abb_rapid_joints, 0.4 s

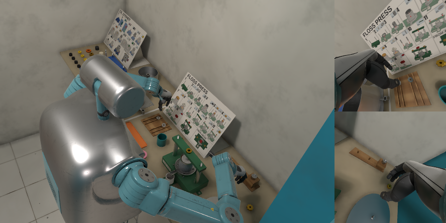R joints 66 43 -80 97 31 -72 76, 550 -230 153, -1 -1 -100, 97 -25 0, 44, tips 15 17 124, 24 76 125, 7 77 125. L joints 56 56 -66 103 34 -69 68, 530 327 168, 0 0 -100, -95 -31 0, 23, tips 15 -20 125, 15 -72 126, 6 -43 75. Torso joints 366. Base. Camera -200 -653 1264, 45 58 -68, 84 -53 10
T_ROB_R: MoveAbsJ [65.6,42.5,-79.6,97.3,31.5,-72.3,76.4], vmax, fine, tool0;
T_ROB_R: g_MoveTo 44.2;
T_ROB_R: Set_thumb [15.3,17.3,124.0];
T_ROB_R: Set_index [23.6,76.3,125.3];
T_ROB_R: Set_middle [6.5,76.7,125.2];
T_ROB_L: MoveAbsJ [56.0,56.4,-65.9,102.5,34.1,-68.9,68.3], vmax, fine, tool0;
T_ROB_L: g_MoveTo 22.5;
T_ROB_L: Set_thumb [15.2,-20.0,124.7];
T_ROB_L: Set_index [15.3,-71.9,125.7];
T_ROB_L: Set_middle [5.9,-43.2,74.6];
Set_torso [365.5];
Set_base [0.0,0.0,0.0];

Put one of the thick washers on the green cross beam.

T_ROB_R: MoveAbsJ [63.0,39.1,-80.7,76.7,30.8,-58.7,74.9], vmax, fine, tool0;
T_ROB_R: Set_thumb [15.5,17.1,124.0];
T_ROB_R: Set_index [23.6,76.4,125.3];
T_ROB_R: Set_middle [6.4,76.7,125.6];
T_ROB_L: MoveAbsJ [49.1,51.1,-66.3,86.5,25.6,-62.3,77.8], vmax, fine, tool0;
T_ROB_L: g_MoveTo 10.6;
T_ROB_L: Set_thumb [15.8,-26.9,123.4];
T_ROB_L: Set_index [15.8,-65.7,124.8];
T_ROB_L: Set_middle [6.0,-43.2,72.7];
